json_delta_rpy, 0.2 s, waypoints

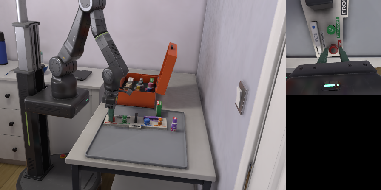R 422 -212 869, 0 0 -100, 18 -98 0, 37. Camera 800 -1412 1511, -17 91 -38, 98 21 6

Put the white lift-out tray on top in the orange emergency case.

{"arm": {"position": {"x": -0.3, "y": -0.1, "z": 22.4}, "rotation": {"roll": -0.1, "pitch": -0.4, "yaw": 4.0}, "grip": 0.30}}
